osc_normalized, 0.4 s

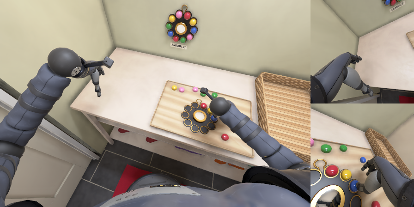R 431 -391 845, 4 -7 -100, 40 -91 8, 27, tips 13 18 124, 15 76 126, 6 44 74, -10 40 65, -22 39 58. L 534 171 1047, 0 0 -100, -100 0 0, 96, tips 15 12 123, 21 -106 124, 4 -106 125, -13 -107 122, -28 -104 102. Camera 117 -6 1480, 55 -7 -83, -13 -99 0

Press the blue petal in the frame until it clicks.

[0.027, 0.015, 0.135, 0.122, 0.055, 0.006, 0.44, 0.014, -0.002, 0.001, 0.000, 0.000, 0.000, 0.000, 0.000, 0.000, 0.000, 0.000, 0.000, 0.005, 0.000, 0.007, 0.002, -0.003, 0.000, 0.000, 0.000, 0.000, -1.00, 0.000, 0.000, 0.000, 0.000, 0.000, 0.000, 0.000, 0.000, 0.000, 0.000, 0.000, 0.000, 0.000, 0.000, 0.000]
